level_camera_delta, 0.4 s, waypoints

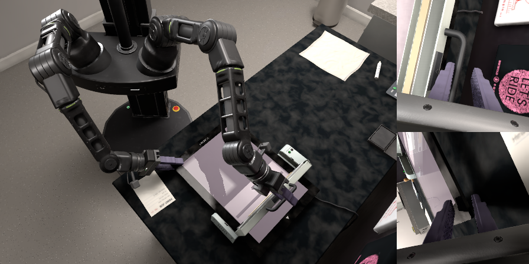R -78 971 459, 85 48 19, -47 87 -12, 30. L 282 849 282, 67 70 -26, 50 -68 -53, 29. Camera 1006, 0 85 53, 100 0 0

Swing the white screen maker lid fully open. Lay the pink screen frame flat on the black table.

R500500500 L472475523499505501499
